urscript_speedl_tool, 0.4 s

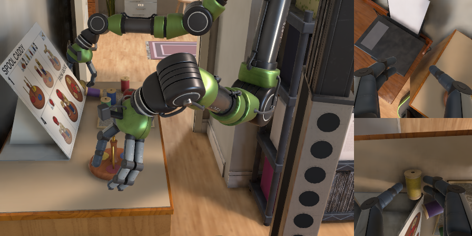R -327 621 1380, -2 99 -11, 99 4 16, 42, tips 0 -30 145, 12 29 146, -12 29 147. L -112 471 646, -41 87 -29, -58 0 81, 67, tips 0 43 145, 12 -42 146, -12 -42 146. Base. Camera 1629, 2 47 88, 100 -5 0

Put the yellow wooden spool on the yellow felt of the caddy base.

speedl(in_tool([0.000, 0.000, 0.000, 0.00, 0.00, 0.00]), a=5) # right
rq_move(202) # right
set_thumb([0.000, 0.017, 0.000]) # right
set_index([0.000, -0.013, 0.000]) # right
set_middle([0.000, -0.016, 0.000]) # right
speedl(in_tool([0.000, 0.000, 0.000, 0.00, 0.00, 0.00]), a=5) # left
rq_move(118) # left
set_thumb([0.000, 0.000, 0.000]) # left
set_index([0.000, 0.000, 0.000]) # left
set_middle([0.000, 0.000, 0.000]) # left
set_base([0.000, 0.000, 0.000])
